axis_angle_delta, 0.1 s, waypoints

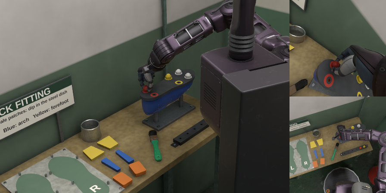R 509 97 161, 0 0 -100, 95 30 0, 9, tips 12 24 104, 14 53 105, 5 37 54, -8 34 49, -18 33 44. Base. Camera -838 569 959, 82 -28 -50, -35 -93 -5

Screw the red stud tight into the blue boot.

position: -0.1 0.0 0.0; rotation: -0.01 -0.01 -1.00 39.1; gripper: 0.0; thumb: 0.3 1.1 -0.3; index: 0.1 -1.2 -0.4; middle: 0.0 0.1 -0.1; ring: 0.0 0.1 -0.1; little: 0.0 0.1 -0.1
base: 0.0 0.0 0.0
